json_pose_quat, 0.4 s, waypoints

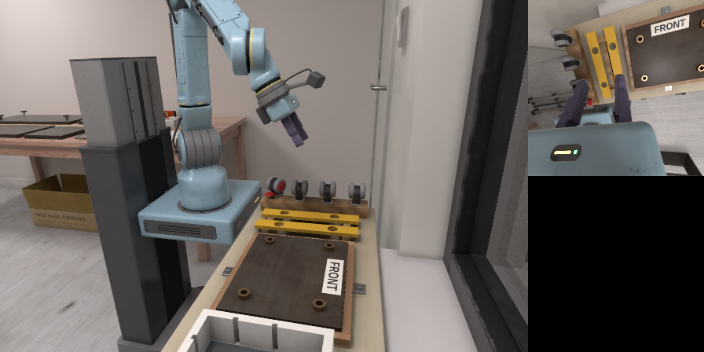R 388 -218 224, 48 -1 -88, -2 -100 0, 41. Camera 503 -885 388, -26 91 -33, 96 26 -4
{"arm": {"position": [0.388, -0.218, 0.224], "rotation": [0.003, 0.969, -0.009, 0.248], "gripper": 0.041}}

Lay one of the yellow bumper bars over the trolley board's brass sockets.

{"arm": {"position": [0.395, -0.214, 0.121], "rotation": [0.002, 0.967, -0.005, 0.254]}}
